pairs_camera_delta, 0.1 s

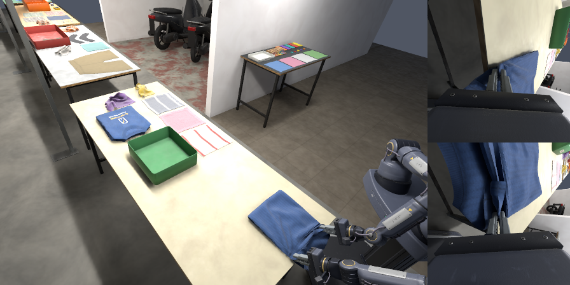R 538 424 1151, -61 14 78, -26 -97 -3, 4. L 367 508 1031, -61 14 78, -26 -97 -3, 7. Base. Camera 1045, 8 -76 -64

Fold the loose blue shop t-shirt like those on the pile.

R: position x=+3 y=+5 z=-1 rotation rx=-0.3 ry=+0.2 rz=-0.2 grip=-4 | L: position x=+3 y=+5 z=-1 rotation rx=-0.3 ry=+0.2 rz=-0.2 grip=-1 | base forward=+0 left=+0 turn_left=+0.0
